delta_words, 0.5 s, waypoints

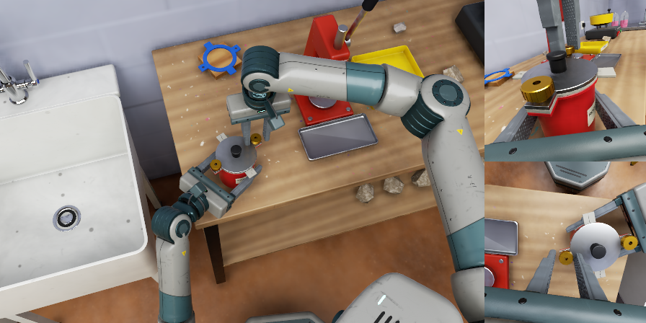R 40 929 523, 0 100 0, -97 1 -24, 37. L 5 1013 504, 61 25 75, 78 0 -63, 89. Base. Camera 1055, 1 90 44, 100 -1 0

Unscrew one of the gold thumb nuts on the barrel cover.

R left 1 cw 72 L right 0 tipnear 1 close 10 B500500500
